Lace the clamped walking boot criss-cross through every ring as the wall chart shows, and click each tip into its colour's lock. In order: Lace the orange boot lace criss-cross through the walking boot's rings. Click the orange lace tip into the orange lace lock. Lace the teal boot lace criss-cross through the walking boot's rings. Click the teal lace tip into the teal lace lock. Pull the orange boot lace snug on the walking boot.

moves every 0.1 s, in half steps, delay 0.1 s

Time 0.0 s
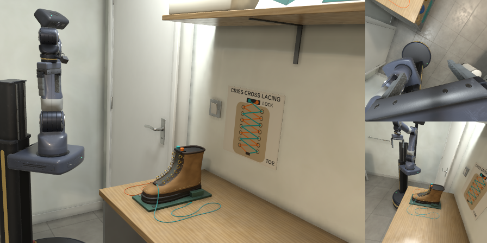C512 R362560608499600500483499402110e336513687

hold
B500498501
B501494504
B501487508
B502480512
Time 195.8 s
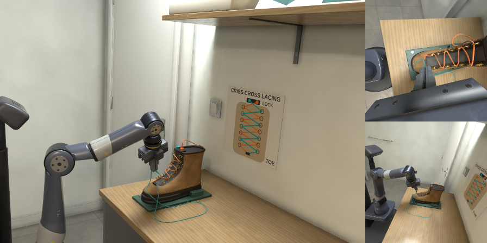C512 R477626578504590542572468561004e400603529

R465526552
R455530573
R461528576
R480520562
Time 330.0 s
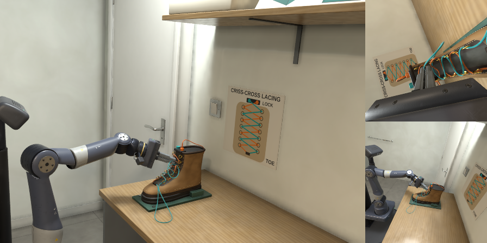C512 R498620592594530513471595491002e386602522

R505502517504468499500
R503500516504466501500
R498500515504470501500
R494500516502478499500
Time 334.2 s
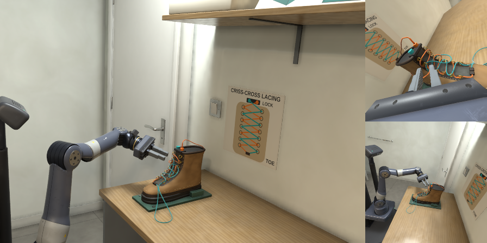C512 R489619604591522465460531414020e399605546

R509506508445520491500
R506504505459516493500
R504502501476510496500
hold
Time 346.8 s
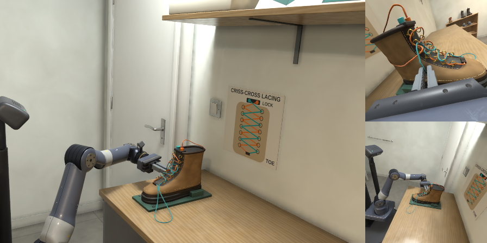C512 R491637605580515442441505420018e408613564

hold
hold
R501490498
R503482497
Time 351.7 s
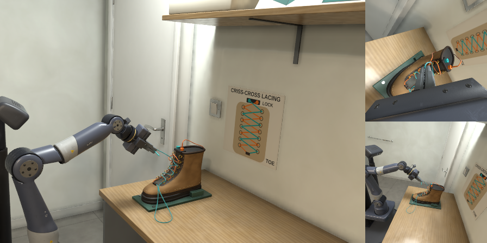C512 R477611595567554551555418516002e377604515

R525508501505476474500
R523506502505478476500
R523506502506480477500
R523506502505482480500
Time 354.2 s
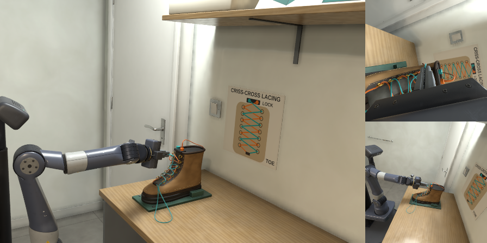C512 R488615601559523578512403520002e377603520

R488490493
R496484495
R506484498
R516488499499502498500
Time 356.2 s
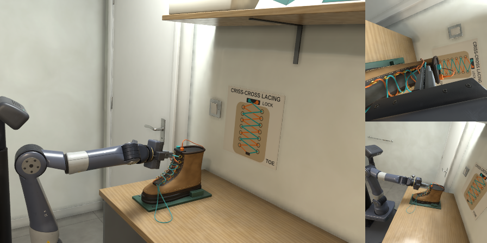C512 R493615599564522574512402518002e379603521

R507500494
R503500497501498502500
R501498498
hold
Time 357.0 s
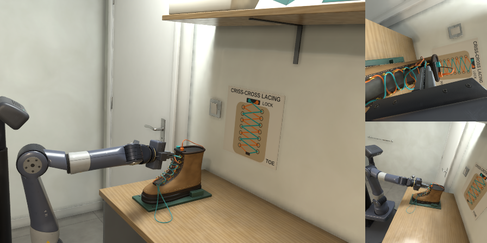C512 R495615597562522575512403519002e380603522

R520500496502524499500
R519500494502524501500
R514500492502518501500
R516498489502510499500
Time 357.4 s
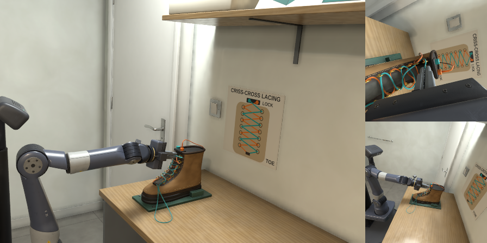C512 R498615597571521567515402515002e380603522

R517498487504504501500
R513500488505502503500
R507500494503500503512
R505500494
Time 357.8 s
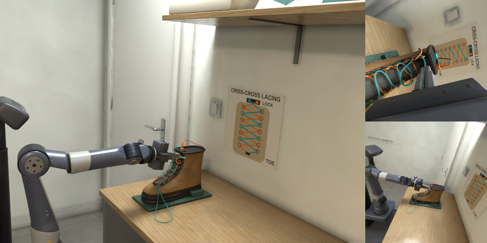C512 R501615595574520564517402512002e381603522

R503502495500502500500
R503500497
R501498498
R496498493
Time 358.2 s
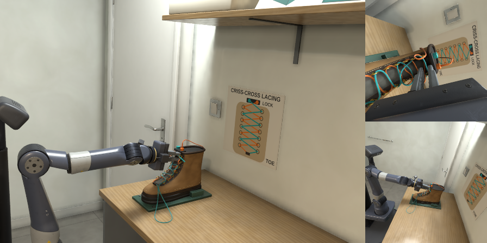C512 R501615595574521564517402512013e381603522

R490496486500500500507
R483494478502498499500
R482496472502498499500
R488502474501494502500
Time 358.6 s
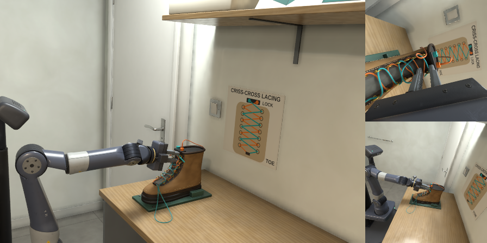C512 R499615591574520565517402511020e377603521

R498504480501492502500
R503502489
hold
hold
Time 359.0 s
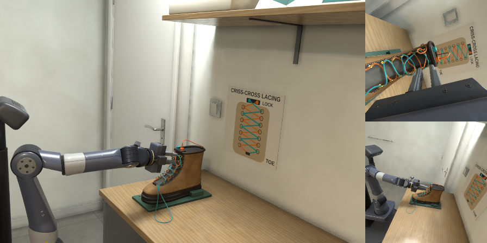C512 R498615588571520568517402511020e377603522

hold
hold
R482500509502496499500
R461500524502494499500
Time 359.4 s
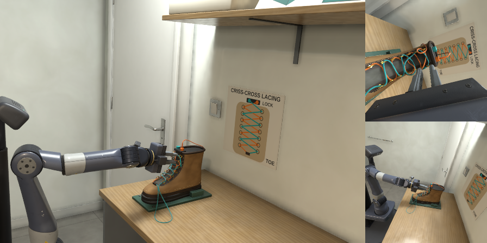C512 R496615589570520568517402511020e376603521

R450498542500494500500
R448500557501494502500
R454502557501494502500
R466502547500494500500
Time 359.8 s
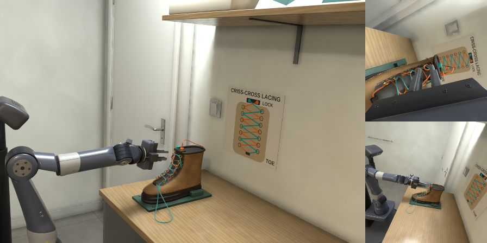C512 R487615599567520571517402511020e373604518

R481500528
R494500508
hold
hold
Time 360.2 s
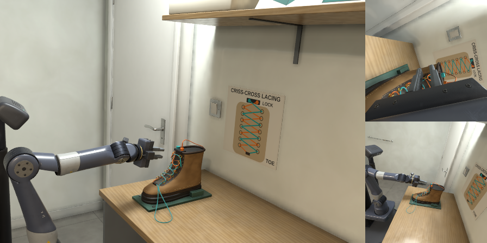C512 R483616604566520572517402512020e374604516

hold
R516498477503496510504
R530496452508492521500
R541494438511488530500
R544494435513486538500
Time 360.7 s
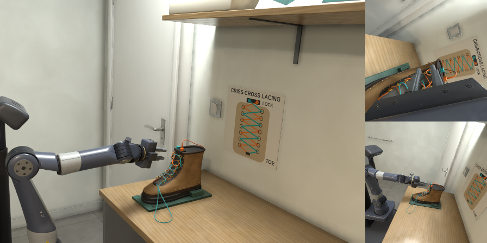C512 R486615598562523575524403510024e374604519

R540496443515484546500
R533500457517480551500
R530504466518478555500
R528508475519476557500
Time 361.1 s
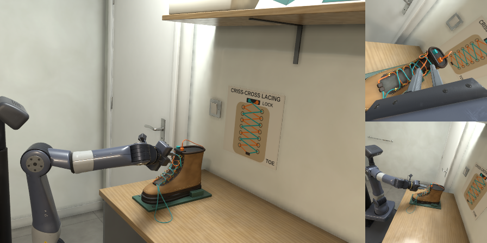C512 R495615586543531585554416504024e387602526

R525510486519476559500
R522512498519478559500
R519512509519478559500
R519514515519476559500
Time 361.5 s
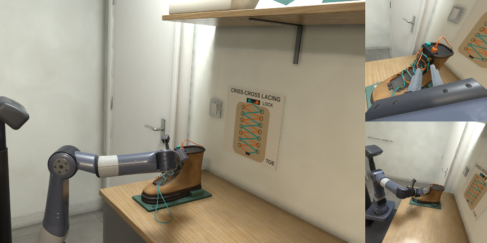C512 R501617583509529595588452506024e414606526

R517512514516480549500
R512510511513484538500
R504504507506492521500
hold
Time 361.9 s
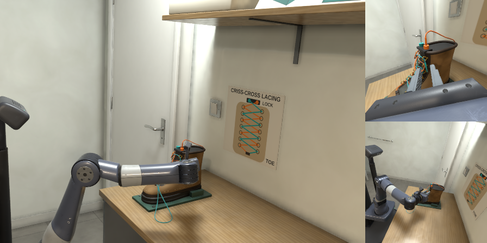C512 R505620586488518598597483515024e428610527

hold
hold
hold
R498496507500482506489
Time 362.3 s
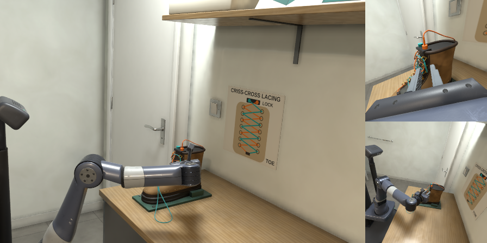C512 R504620586488518598598484515024e428610527

R497492511498466515500
R496494516495462518500
R492494517496464514500
R490496515498476509500
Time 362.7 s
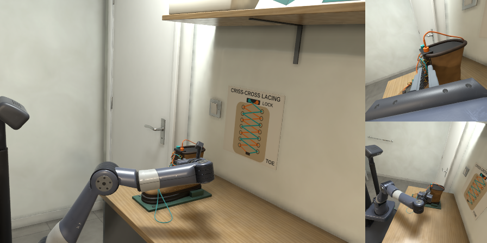C512 R504618589464518592593495538013e440617529

R491500513499490504487
hold
hold
hold
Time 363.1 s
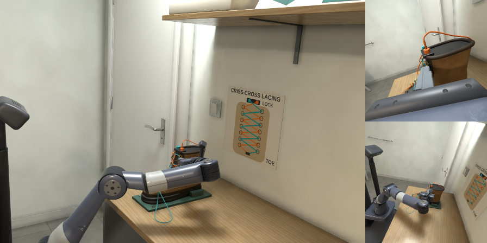C512 R503618591456517588589498545000e446622532

hold
hold
hold
R498498501500500500512
hold
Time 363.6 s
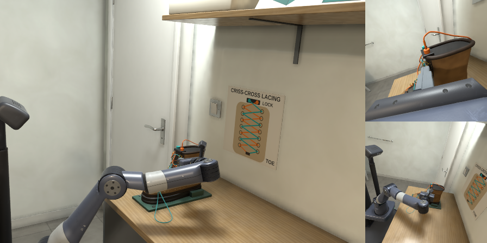C512 R503618591456517588589498545000e446622532

hold
hold
hold
hold
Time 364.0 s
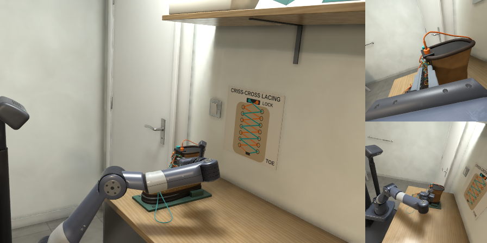C512 R503618591456517588589498545012e446622532

hold
hold
hold
R497500503
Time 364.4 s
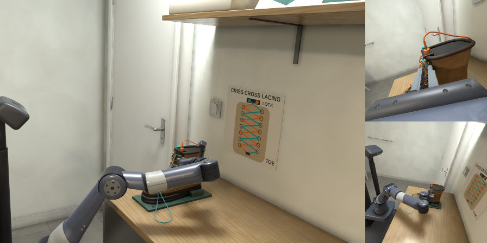C512 R503618591456517588589498545012e446622532

R495500506
hold
R495500506
R495500506500498500488
hold
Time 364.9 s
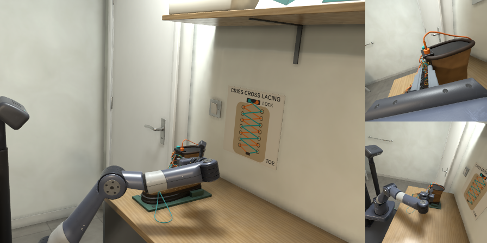C512 R503618591457517588590498544012e446622532

hold
hold
hold
hold
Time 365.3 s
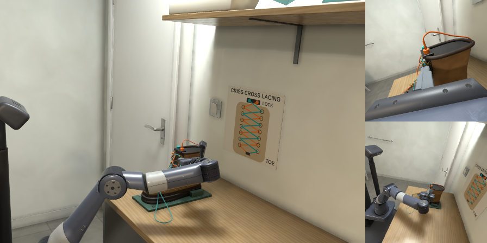C512 R503618591456517588589498545000e446622532

hold
hold
R496498499
R500498494502502499522
R503500489509510502500
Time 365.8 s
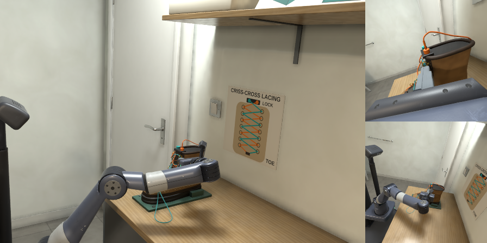C512 R503618591457516589590498544001e446622531

R506504484518518503500
R506506484522522504500
R506508484520522505500
R504504491511514503500
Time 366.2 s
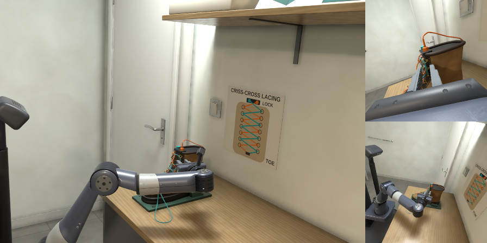C512 R504619588468504595595495532022e440617529

hold
R499500498
hold
hold
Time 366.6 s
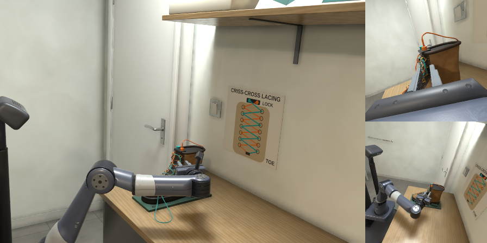C512 R505620587472500596596495527022e437615528

hold
hold
hold
R498498501
hold
R498496501
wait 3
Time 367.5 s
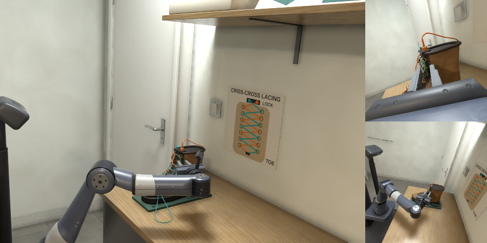C512 R505620587472501596596495528022e437615528

R495508504491492498492
R491518507482486497500
R491522511480484495500
R489518513482486495500
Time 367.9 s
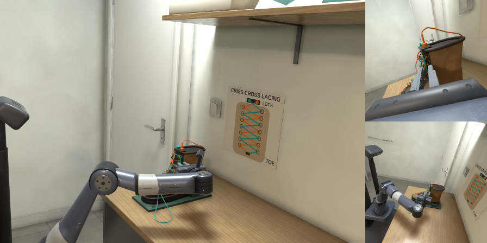C512 R504622588466509594594496534014e439617529

R492510515489490497500
R493504510
R495502506
hold
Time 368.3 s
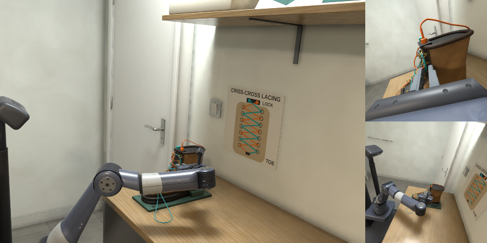C512 R503624591461516591592497540014e442619531

hold
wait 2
R497500503500500500486
hold
hold
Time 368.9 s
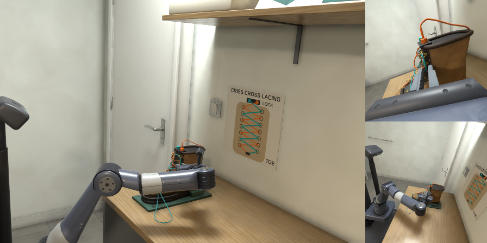C512 R503625591461516591592497540009e442619531

hold
hold
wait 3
R501504498498502499500
R504508493498504499500
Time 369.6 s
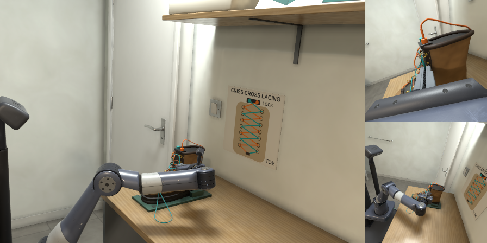C512 R503625591461516591592497540003e442619531

R507516490499508496500
R509522487499510496500
R508524485499510496500
R509526487499508496500
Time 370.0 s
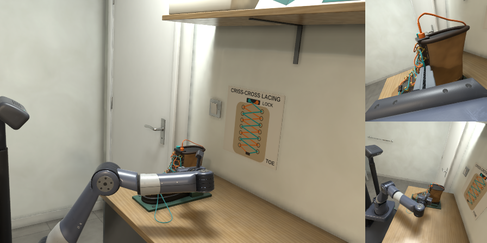C512 R504628589466518592593496535003e440618530

R507528490499508496500
R505528490498508499500
R504526493498508499500
R505526496499508496500
